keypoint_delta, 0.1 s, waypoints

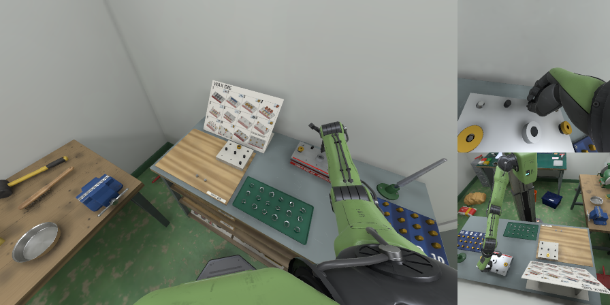R 493 594 517, 4 100 4, 87 -5 49, 3, tips 15 38 124, 25 56 125, 6 57 125, -10 43 56. Base. Camera 675, 0 77 64, 100 0 0

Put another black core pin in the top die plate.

R499503501506499500499499496t501512496i498493497m499494498r500499500 B500500499
